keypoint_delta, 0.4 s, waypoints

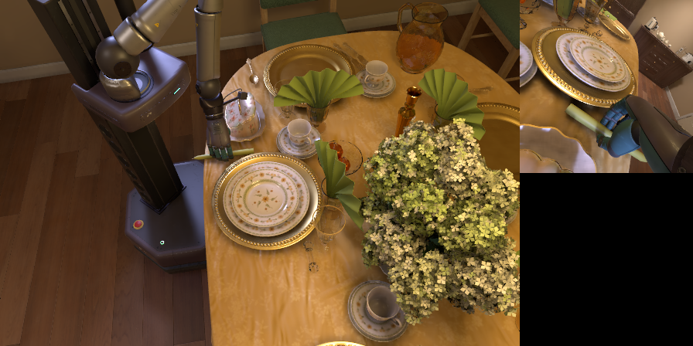R -178 1063 804, 7 100 1, 12 0 -99, 16, tips 15 30 124, 21 61 125, 4 61 125, -12 58 122, -28 59 109. Camera 1080, -6 83 56, 100 7 0

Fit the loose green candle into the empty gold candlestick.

R500488501502501483499500513t501520495i500490497m500497498r500497499l500500500
